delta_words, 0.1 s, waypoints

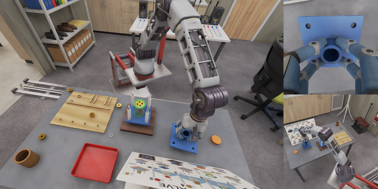R 221 542 262, 0 100 0, -96 0 27, 13, tips 19 -13 146, 18 16 146, -18 15 145, -18 -13 146. Base. Camera 1422, 3 73 68, 100 -4 0

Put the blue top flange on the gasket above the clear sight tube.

R left 70 up 126 away 49 close 13t499522488i500466481m500469483r500533481 B500500500
